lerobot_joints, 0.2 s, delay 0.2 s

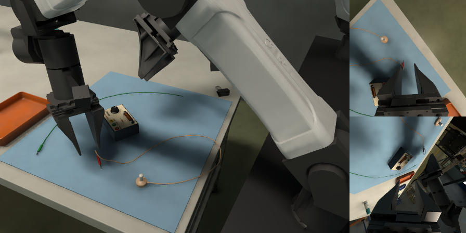R joints 46 41 84 3 84 42, 444 160 128, 47 63 -61, -28 77 58, 40. L joints -1 51 68 72 98 -26, 442 350 68, -20 13 -97, 44 90 3, 32. Camera 131 581 420, 39 -69 -61, -86 -51 3
{"right_j1.pos": 45.5, "right_j2.pos": 41.3, "right_j3.pos": 84.2, "right_j4.pos": 2.7, "right_j5.pos": 83.7, "right_j6.pos": 42.4, "right_grip.pos": 53, "left_j1.pos": -1.2, "left_j2.pos": 51.2, "left_j3.pos": 68.0, "left_j4.pos": 72.1, "left_j5.pos": 97.8, "left_j6.pos": -26.2, "left_grip.pos": 43}

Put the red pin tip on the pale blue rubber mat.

{"right_j1.pos": 45.5, "right_j2.pos": 41.3, "right_j3.pos": 84.2, "right_j4.pos": 2.7, "right_j5.pos": 83.7, "right_j6.pos": 42.4, "right_grip.pos": 53, "left_j1.pos": -3.7, "left_j2.pos": 45.9, "left_j3.pos": 70.3, "left_j4.pos": 75.0, "left_j5.pos": 98.4, "left_j6.pos": -29.1, "left_grip.pos": 54}
